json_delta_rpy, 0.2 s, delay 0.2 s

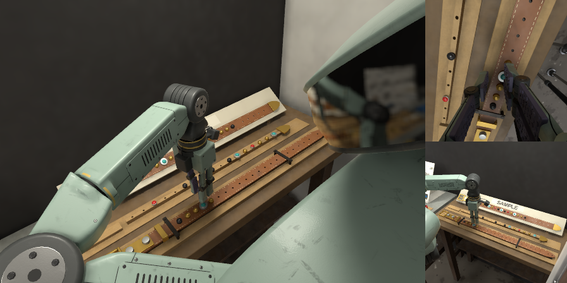R 577 -32 57, 0 0 -100, -96 -28 0, 23. Base. Camera 139 205 576, 67 -44 -60, -60 -80 -8

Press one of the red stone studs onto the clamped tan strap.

{"arm": {"position": {"x": 28.5, "y": 32.4, "z": -2.2}, "rotation": {"roll": 0.3, "pitch": 0.2, "yaw": -1.9}}}
